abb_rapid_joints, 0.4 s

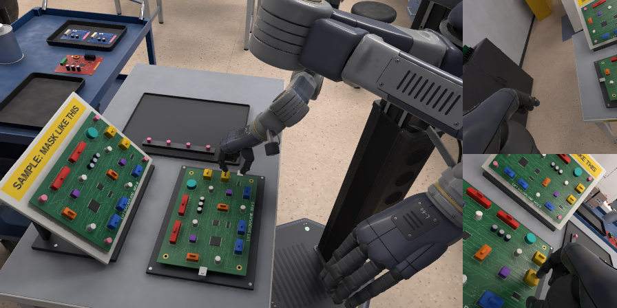R joints -51 -1 1 107 -36 -96 71, 354 -49 66, 0 0 -100, 89 -46 0, 17, tips 15 24 124, 15 69 126, 7 43 74, -10 40 66, -21 39 59. L joints -11 104 84 127 -72 -102 -114, 328 382 308, 0 0 -100, -100 0 0, 96, tips 15 12 123, 21 -106 124, 4 -106 125, -13 -107 122, -28 -104 102. Torso joints 708. Base. Camera 596 540 751, -26 -66 -70, -94 33 4
T_ROB_R: MoveAbsJ [-51.4,-0.7,0.9,107.3,-36.3,-96.0,70.6], vmax, fine, tool0;
T_ROB_R: g_MoveTo 17.4;
T_ROB_R: Set_thumb [15.1,23.9,124.2];
T_ROB_R: Set_index [15.3,69.2,125.6];
T_ROB_R: Set_middle [6.6,43.3,73.6];
T_ROB_R: Set_ring [-9.8,40.0,65.6];
T_ROB_R: Set_little [-21.2,39.2,59.3];
T_ROB_L: MoveAbsJ [-10.5,104.4,84.0,126.7,-71.6,-102.2,-113.9], vmax, fine, tool0;
T_ROB_L: g_MoveTo 96.0;
T_ROB_L: Set_thumb [15.1,12.0,123.1];
T_ROB_L: Set_index [21.1,-105.7,124.2];
T_ROB_L: Set_middle [4.0,-106.2,125.3];
T_ROB_L: Set_ring [-12.5,-106.9,121.5];
T_ROB_L: Set_little [-28.1,-104.4,102.2];
Set_torso [708.1];
Set_base [0.0,0.0,0.0];

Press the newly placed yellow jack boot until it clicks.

T_ROB_R: MoveAbsJ [-51.3,-1.3,0.7,104.8,-36.5,-93.9,72.5], vmax, fine, tool0;
T_ROB_R: g_MoveTo 17.5;
T_ROB_R: Set_thumb [15.0,23.8,124.1];
T_ROB_R: Set_index [15.1,68.6,125.7];
T_ROB_R: Set_middle [6.6,43.3,74.6];
T_ROB_R: Set_little [-21.3,39.3,58.9];
T_ROB_L: MoveAbsJ [-10.8,104.3,84.1,126.4,-71.4,-101.9,-113.4], vmax, fine, tool0;
